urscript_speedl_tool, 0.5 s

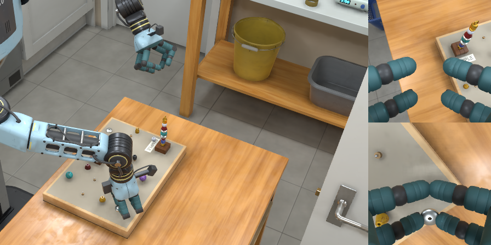R -58 1144 922, 10 99 4, 42 -1 -91, 0, tips 19 -6 109, 19 7 109, -19 13 109, -19 -13 109. L 16 982 1315, 50 71 -50, -71 0 -70, 22, tips 19 19 109, 19 -19 109, -19 -19 109, -19 19 109. Base. Camera 2086, 6 67 74, 100 -8 0

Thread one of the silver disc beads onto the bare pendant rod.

speedl(in_tool([0.008, -0.036, -0.064, 0.00, 0.00, 0.00]), a=5) # right
rq_move(255) # right
set_thumb([0.000, -0.002, -0.001]) # right
set_index([0.000, 0.000, 0.000]) # right
set_middle([0.000, 0.000, 0.000]) # right
set_ring([0.000, 0.000, 0.000]) # right
speedl(in_tool([0.000, 0.000, 0.000, 0.00, 0.00, 0.00]), a=5) # left
rq_move(205) # left
set_thumb([0.000, 0.000, 0.000]) # left
set_index([0.000, 0.000, 0.000]) # left
set_middle([0.000, 0.000, 0.000]) # left
set_ring([0.000, 0.000, 0.000]) # left
set_base([0.000, 0.000, 0.000])
